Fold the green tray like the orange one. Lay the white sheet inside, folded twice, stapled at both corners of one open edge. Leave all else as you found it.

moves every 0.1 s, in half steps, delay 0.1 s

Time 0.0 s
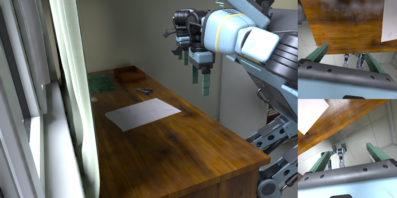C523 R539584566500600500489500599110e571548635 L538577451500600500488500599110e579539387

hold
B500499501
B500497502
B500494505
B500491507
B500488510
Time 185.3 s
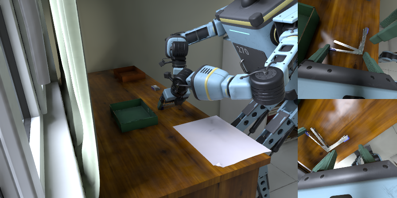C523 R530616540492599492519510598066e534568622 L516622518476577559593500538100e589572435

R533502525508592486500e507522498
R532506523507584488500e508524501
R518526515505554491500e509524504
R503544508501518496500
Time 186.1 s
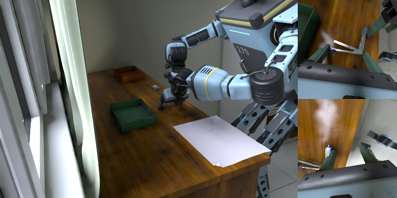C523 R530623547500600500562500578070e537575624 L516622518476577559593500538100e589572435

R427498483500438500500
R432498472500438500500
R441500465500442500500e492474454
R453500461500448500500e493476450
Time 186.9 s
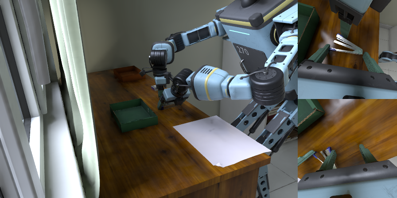C523 R508623535500600500492500600070e534566609 L516622518476577559593500538100e589572435

R493500489500488500500
R498500495
R499500497
hold
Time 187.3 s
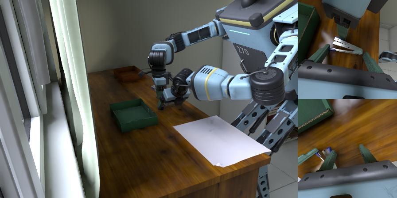C523 R507623533500600501484499599070e534566606 L516622518476577559592500538100e589572435

hold
R499494502 L499500502500500500510
R496470509
R495448513496504499508 L501498498
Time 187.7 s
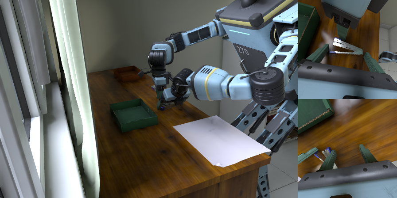C523 R507622533500600501484499599070e534566606 L516622518475577559592500538110e589572435

R500462504484530492500 L508480486
R511488489472556483514e502520539 L512462475
R515502482467570475500e508534541 L514454469
R514502480466570470508e512540541 L514452469498502499500
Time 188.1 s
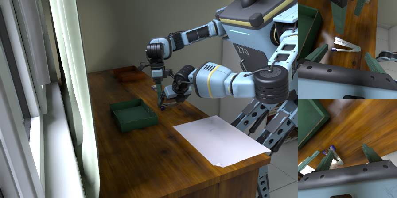C523 R508616533506599486512514598086e533565612 L518617514475577559592500538110e591570433

R516502480469570465500e514544537 L514434473491502496500
R516500480471568459508e516544536 L520418476482500491500
R515498482474564456500 L540432462476500489500
R513498482475562452508 L561458440474500490500
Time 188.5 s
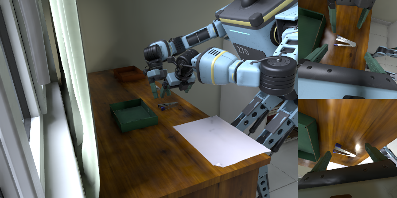C523 R511615529518589458564522574102e536574620 L522602508479582552593500538110e592562429

R514498480478560447500 L575478426474500490500e547458462
R513496482479552447500 L579486423475500488500e553462462
R508498490488532465500 L580488424475500488500e556468466
R503500497494512487500 L580490424475500488500e556474470
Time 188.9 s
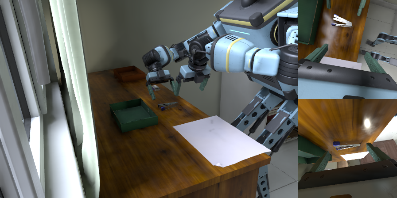C523 R514615525527572436592501540110e541583624 L538597493485592536592500538110e601553421

L580488424475502488500e560478471
L580488424475502488500e564478473
L580488424474500490500e567478476
L581488422475500488500
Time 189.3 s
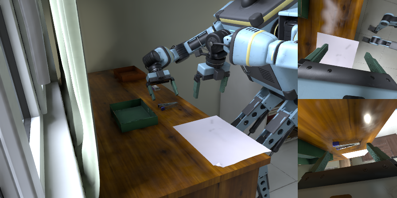C523 R514615525527570434593500537110e542585625 L555594476492598518593500538110e614547415

L579486421475500488500
L575488428476500489500
L547492456
L516498485494502498500
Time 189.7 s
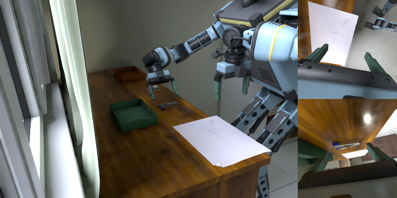C523 R514615525527570434593500538110e542585625 L571591461499600501592500538110e629544411

hold
hold
R507522477500488500500
R514542456500478500500
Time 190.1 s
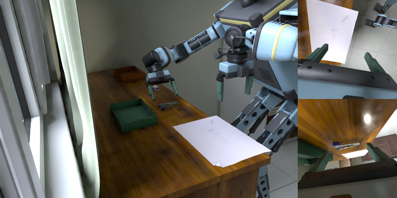C523 R514615525527571435592500538110e542585625 L571591460500600500593500537110e631544411

R516542459500484500500
R510526478500494500500
R504512495
hold
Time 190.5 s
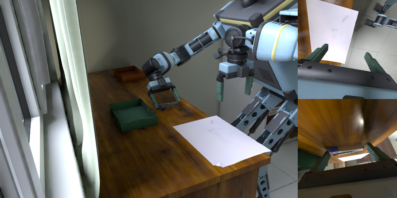C523 R517623517534570438588500547110e542587616 L571591460500600500593500537110e631544411

hold
R501500498500500500485
hold
R500500500
hold
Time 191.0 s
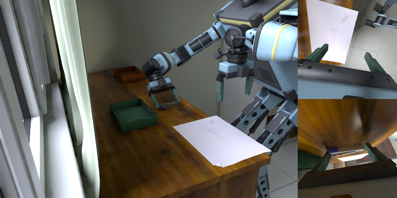C523 R517623517534570438588500547096e542587616 L571591460500600500593500537110e631544411

R500500500500500500488
hold
hold
hold
R500480500500500500493
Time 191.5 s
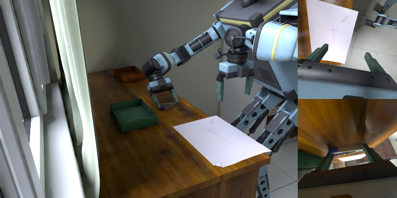C523 R517623517534570438588500547088e542587616 L571591460500600500593500537110e631544411

R500442500
R498434499500500500504
R500464500
R500492500500500500500
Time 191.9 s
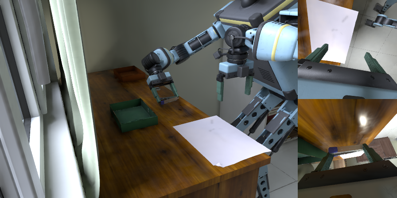C523 R517614517534571438588500547088e541584616 L571591460500600500593500537110e631544411

hold
hold
hold
hold
R498494499486470527500
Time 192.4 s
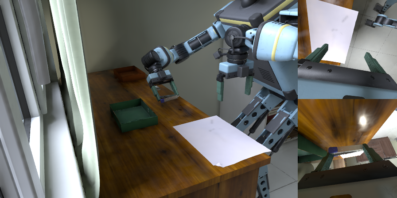C523 R517613517534571438588500547088e540583616 L571591460500600500593500537110e631544411

R494490498473440554500e496490500
R494486498466430566500e494488500
R494488498466430566500
R494488498466428566500
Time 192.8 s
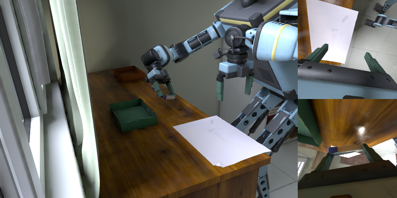C523 R516610517532571437555540573088e540582616 L571591460500600500593500537110e631544411

R494488498468428567500
R493486497468428567500
R495488496466428566500
R495498496468428567500
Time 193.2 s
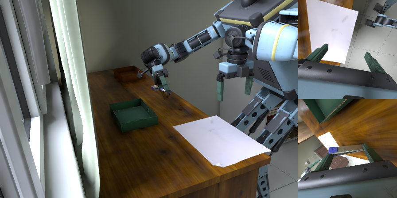C523 R515608516530571437487569571088e540581616 L571591460500600500593500537110e631544411

R494510498470428568500
R494516498470428568500e500500500
R495518496470428568500
R494516498470428568500
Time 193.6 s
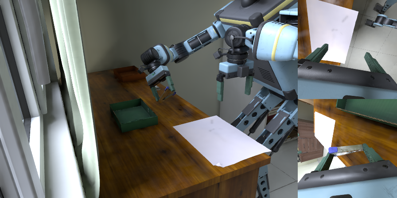C523 R514610516529571436425558531088e540582615 L571591460500600500593500537110e631544411

R494516498470428568500
R493516497469428570500
R495518496473432565500
R497526497483456540500
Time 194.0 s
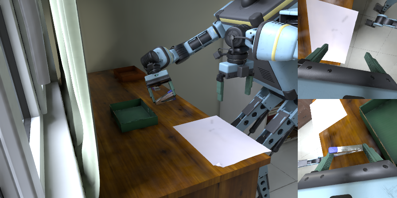C523 R512614515527571435404513475088e541583615 L571591460500600500593500537110e631544411

R498536499494484515500
R499534502
R502522501
R500510500
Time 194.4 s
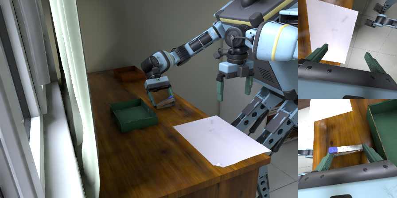C523 R512620515527571435407500463088e542586614 L571591460500600500593500537110e631544411

R500504500499500502500
hold
hold
hold
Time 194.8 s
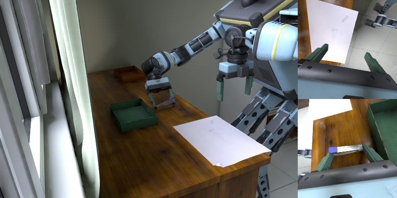C523 R512621515526571435407500463088e543587614 L571591460500600500593500537110e631544411

R499504502
R499508502
hold
hold
R500504500
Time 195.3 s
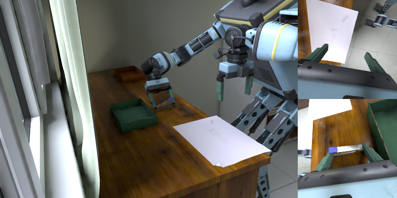C523 R512621515526571434407500463088e543587614 L571591460500600500593500537110e631544411

hold
hold
R500502500
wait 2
R500502500500500500510
R500502500500500500503
R500500500500500500517
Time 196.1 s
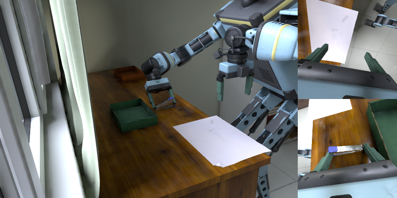C523 R512621515526571434407500463098e543587614 L571591460500600500593500537110e631544411

hold
hold
hold
R499498502
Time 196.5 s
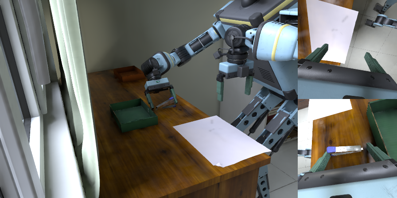C523 R512621515527571434407500463110e543587614 L571591460500600500593500537110e631544411

R494480515e492488516
R487460529e487480527
R484450537e486478531
R487454536
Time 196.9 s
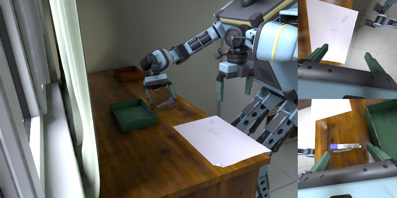C523 R510616519526571435407500463110e541585617 L571591460500600500593500537110e631544411

R491472522
R497490507
hold
hold
R500478500500500500494 L462512509504494501488
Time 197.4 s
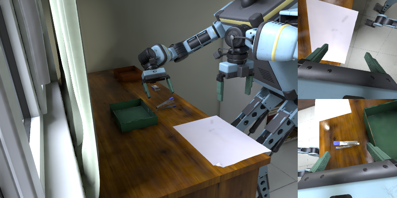C523 R509611523526571435407500463110e540582621 L571591460500600500593500537110e631544411

R500458500499500497488 L425524518509488504476
R500446500492510488500 L408532523511484504500
R501448503484522475494 L408532523511484506485e436510516
R506452513476534457500 L410530523508486507500
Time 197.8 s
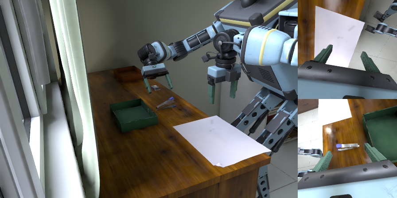C523 R509604523527568432406503465098e539581622 L559596463498600505590500544086e621546413

R510458523467542445494 L410528523508486507488
R511470534465548440500 L410532523511486506500
R511478538464550437494 L408530523511486506488
R510486542464550437500e573562573 L408530523511484506500
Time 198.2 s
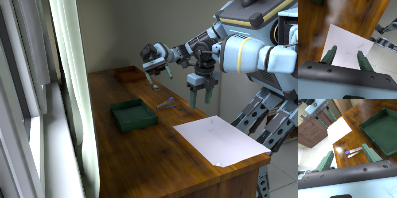C523 R511595528524542413406533490086e546590633 L540602468493599511585500553062e607550418

R507492543463550439494e581558569 L415528521508486507500
R506492545463550439500e587552563 L446518512504492506500
R506494547461548438494e589546558 L481506504503496503500
R505494549463548439500e586534556 L498498499
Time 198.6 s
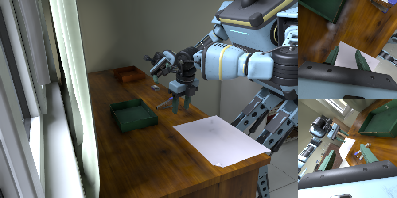C523 R512592537501511401431572507074e563602647 L523608473488598516580500560050e597554424

R503498548465548440494e576518554
R502498539472540451500
R502500529479528464500
R500498522483522472500e490460548
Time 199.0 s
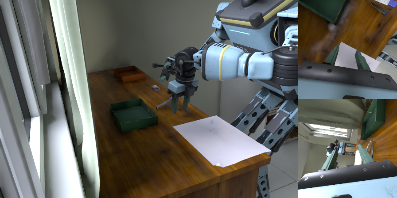C523 R513591547468493406469595504062e578605659 L523607473487598517579500561050e597553424

R501498520482522474494e463428557
R501496530479528466500e460420553
R500498545473538453500
R501508554470546444494
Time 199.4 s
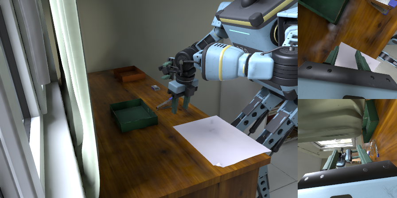C523 R513590552450489414490599493056e573593670 L523607472487598517579500561050e597554423

R502508556467548440500
R504508546472540451500
R502504524484522475500
R500502506
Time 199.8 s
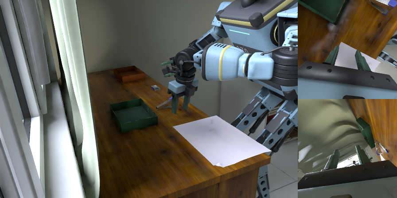C523 R514592563423499436524592469050e575590674 L523608473487598517579500561050e597554424

hold
hold
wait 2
R500498500
hold
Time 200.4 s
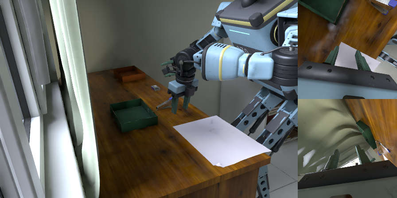C523 R514592564421500439526591466050e575591673 L523608472487598517579500561050e597554423

R498498499
hold
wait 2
B500501500
B499504498
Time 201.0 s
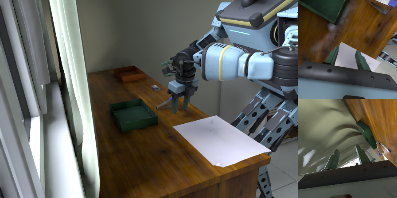C523 R514592564421500439526591466050e575591673 L523608472487598517579500561050e597554424

B497508497
B496511496
R503498499 B495514495
B493517493
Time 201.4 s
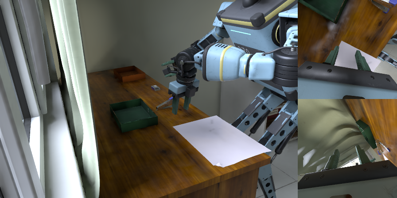C523 R515592563421500439525591466050e578591671 L524608471487598517580500560050e598554421

B492520492
B491523491
B491526491
B490529490
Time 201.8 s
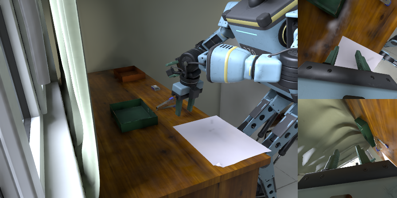C523 R521592558419500441525591466050e585591665 L527607466488598517581500559050e599554415

B489531489
B488532487
B487534487
B487536486
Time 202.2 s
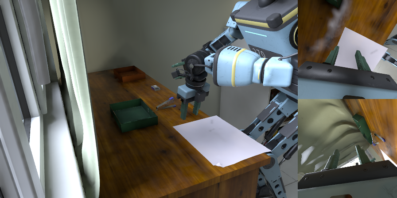C523 R528592550417500444524591465050e596591656 L531608458488598517583500556050e602554405

B487537486
B486538485
B485539485
B485540485
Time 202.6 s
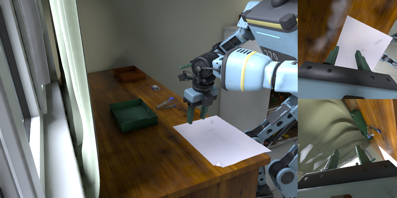C523 R536592541415500447522591464050e609591643 L536608449489598518585500552050e604554393

B485540485
B486540485
B486540485
B486540485
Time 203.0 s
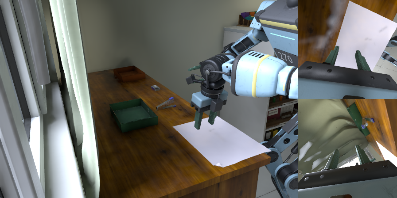C523 R546592531413500451520591463050e623591630 L541608439490598518587500548050e607554379

B486538486
B486537486
B487536486
B487534487
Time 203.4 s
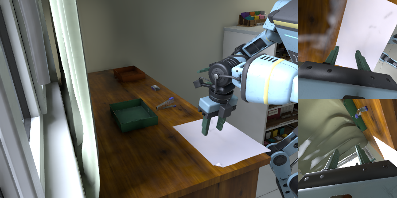C523 R554592520411500455519591462050e635591615 L545608428491598519589500545050e608554366

B488532488
B489530489
B490528489
B491526490
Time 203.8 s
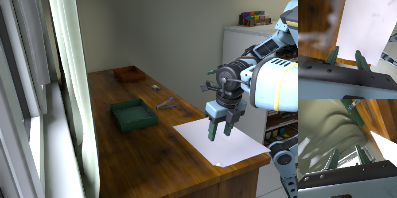C523 R561592511409500458517591461050e645591603 L548607420491598519591500541050e609554355

B491523491
B492520493
B494517494
B495514495
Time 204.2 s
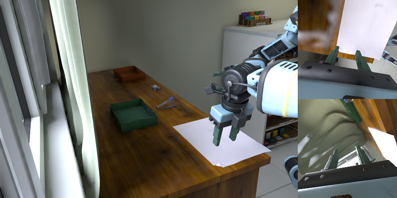C523 R565592504408500461516591461050e652591594 L551608413492598519592500539050e609554347

B496510496
B497507497
B499504498
hold
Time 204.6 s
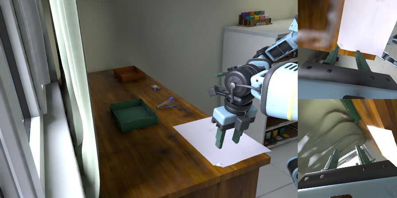C523 R567592501408500462516591461050e655591590 L551608410492598520593500538050e610554343

hold
hold
hold
hold
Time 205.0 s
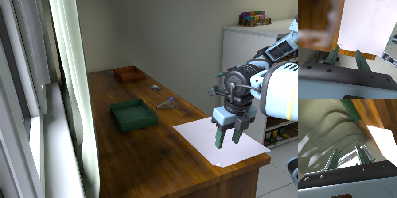C523 R567592501407500462516591461050e655591589 L551608410492598519593500537050e609554343

hold
R501534503 L503510503
R505570504 L506518507
R507586505 L506516507
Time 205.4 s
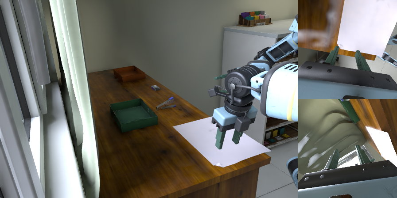C523 R567597501407500462516591461050e656592589 L552609410492598520593500538050e609554343

R504578506
R503548503501500498500
R502518501
hold
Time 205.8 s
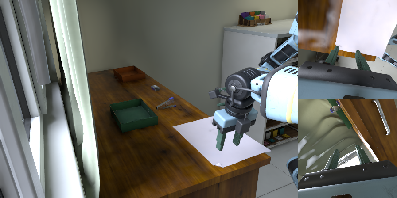C523 R568610502407500462516591461050e662598586 L552610411492598520593500537050e609555343

hold
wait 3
R499500502
hold
hold
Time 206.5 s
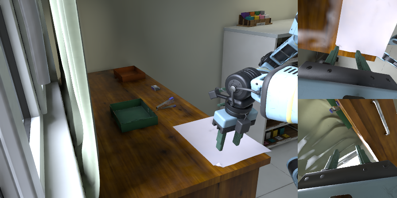C523 R568610502407500462516591461050e662598586 L552610411492598519593500537050e609555343

hold
L507524505
L514546509
L517556511
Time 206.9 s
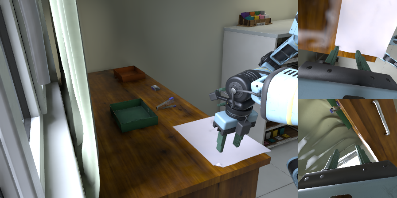C523 R568610502407500462516591461050e662598586 L553613412492598519593500537050e610556343

L515552510
L511544506
L503530503502500501500
L502514501511500504500
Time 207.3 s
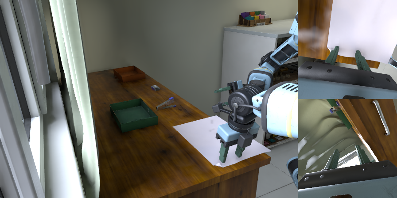C523 R568610502407500462516591461050e662598586 L556624413492598520593500538050e610561344

L503506499522500509500
L504504500532500512500
L506504500539500515500e554508454
R500500500 L506504500543500516500
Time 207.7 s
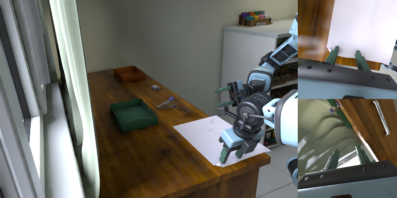C523 R568610502408500462516591461050e662598586 L556624413485592537593500537050e616563339

L506502500541500516500
L504504500526500510500
L503504499511500504500
hold
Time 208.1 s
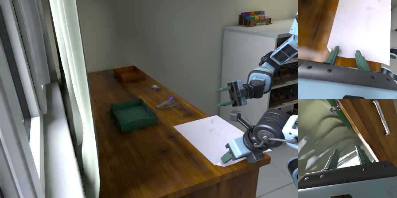C523 R568610502407500462516591461050e663598586 L557623413477579557593500538050e626564331

hold
R503524475540500517500
R506548451582500533500
R508558441597502539500
